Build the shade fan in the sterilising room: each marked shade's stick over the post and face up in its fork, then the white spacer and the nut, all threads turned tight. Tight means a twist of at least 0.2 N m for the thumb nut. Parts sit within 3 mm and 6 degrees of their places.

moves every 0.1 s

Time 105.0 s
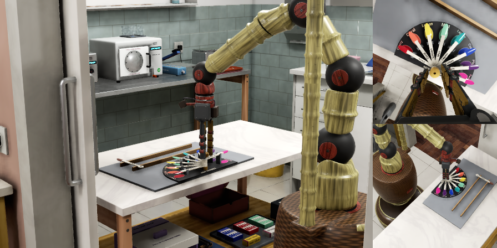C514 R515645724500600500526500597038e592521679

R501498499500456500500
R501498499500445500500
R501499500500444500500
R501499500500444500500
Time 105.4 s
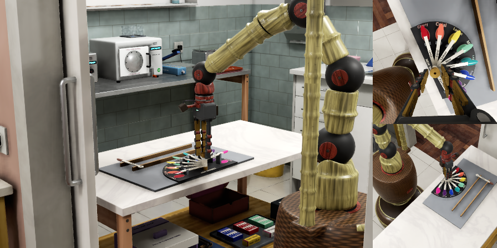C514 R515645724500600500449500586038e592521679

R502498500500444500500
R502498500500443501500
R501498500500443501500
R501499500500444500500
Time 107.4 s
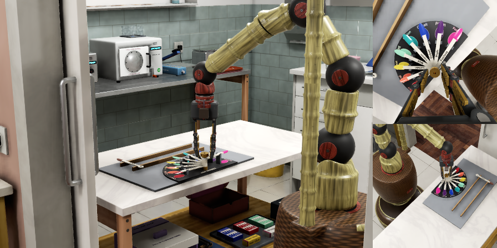C514 R515645724500600500600500500038e592521679

R501499500500444500500
R501499500500444500500
R501498500500448500500
R502498500500467501500
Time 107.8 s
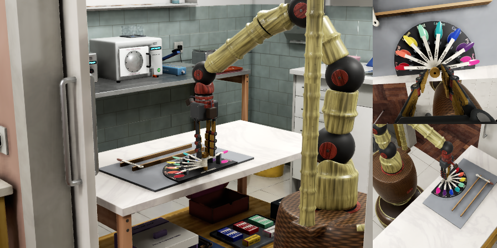C514 R515645724500600500572500570038e592521679

R501498500500488501500
hold
R501499500500500500500
hold
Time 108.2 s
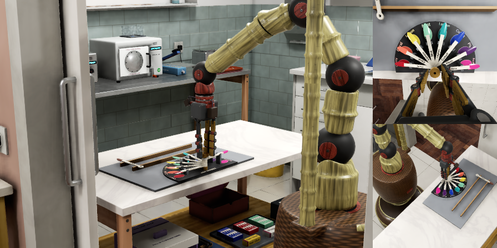C514 R515645724500600500568500573038e592521679

R502498500500500500480
hold
hold
hold
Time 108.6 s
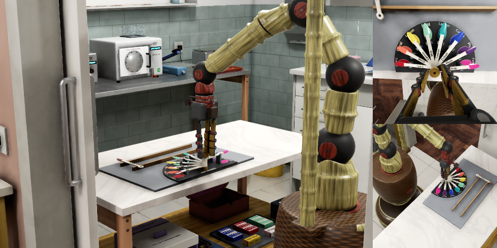C514 R515645724500600500568500573033e592521679

hold
R501499500
hold
hold
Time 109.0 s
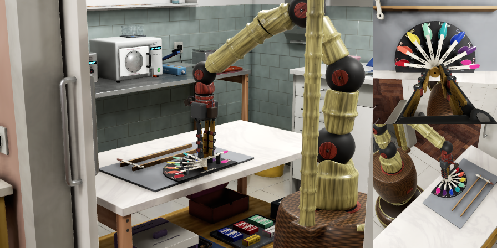C514 R515645724500600500568500573028e592521679

R501499500500504500500
R501499500500523500500
R501499500500544500500
R501499500500554500500
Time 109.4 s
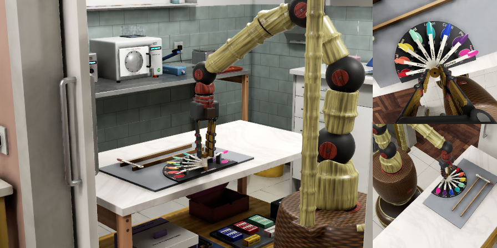C514 R515645724500600500593500537028e592521679

R502499500500556500500
R502499500500556500500
R502499500500556500500
R502499500500557500500
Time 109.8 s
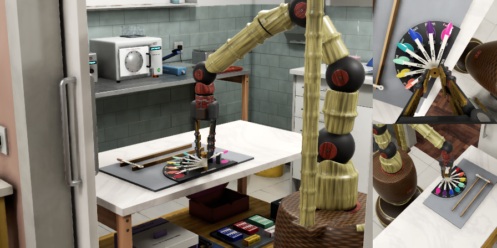C514 R515645724500600500590500457028e592521679

R502499500500557500500
R502499500500556500500
R502499500499556500500
R502499500499556500500
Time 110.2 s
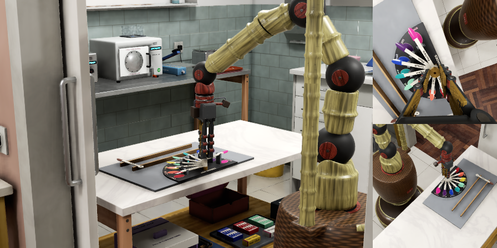C514 R514645724500600500528500404028e592521679

R502499500499556500500
R502499499499557500500
R502499499499557500500
R502499499499556500500
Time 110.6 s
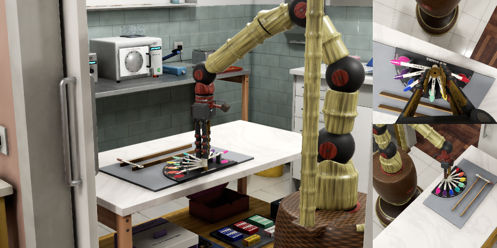C514 R515645724500600501447500415028e592521679

R502499499499556500500
R502499499499556500500
R502499499499556500500
R502499499499556500500
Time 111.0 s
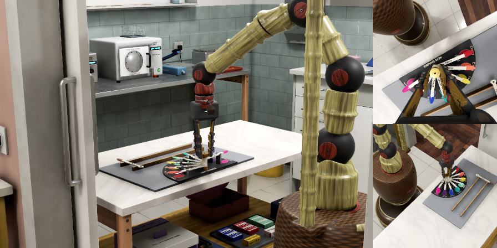C514 R515645724500600501402501481028e592521679

R501499499499557501500
R501499499499557501500
R501499499500556501500
R501499499500556501500
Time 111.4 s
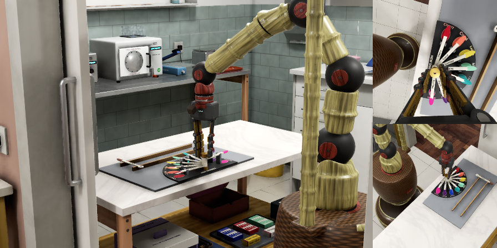C514 R515645724501600500420500560028e592521679

R501499499500556501500
R501499500500556501500
R501499500500557501500
R501499500500557501500
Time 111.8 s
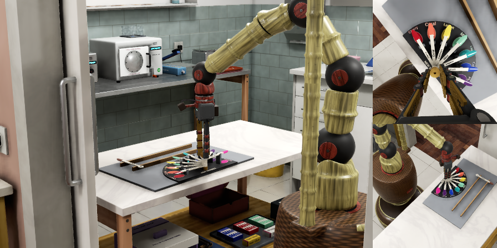C514 R515645724500600500492500600028e592521679

R501499500500552500510
R501499500500533500500
hold
R501499500500502501500
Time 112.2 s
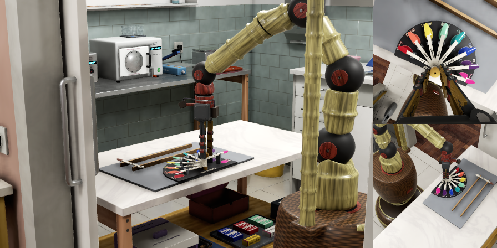C514 R515645724500600500531500595032e591521679

hold
hold
R502498500501496500500
R501498500501477500500
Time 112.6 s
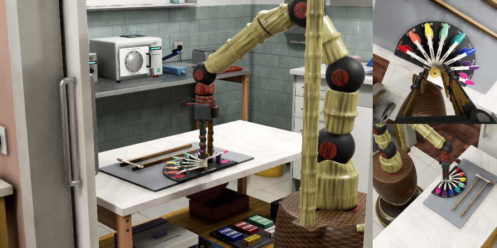C514 R515645724500600500525500597038e592521679

R501498499500456500500
R501498500500446500500
R501499500500444500500
R501499500500444500500
